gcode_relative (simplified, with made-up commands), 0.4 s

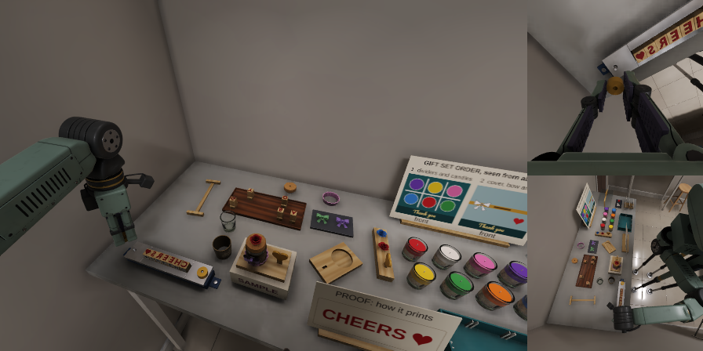R 435 456 105, -13 8 -99, -54 -84 0, 23. Base. Camera 237 28 540, 74 26 -62, 33 -94 0

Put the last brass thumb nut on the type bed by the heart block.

G91 G1 X1.3 Y-1.1 Z-34.6 A0.0 B0.0 C0.0 S17.5
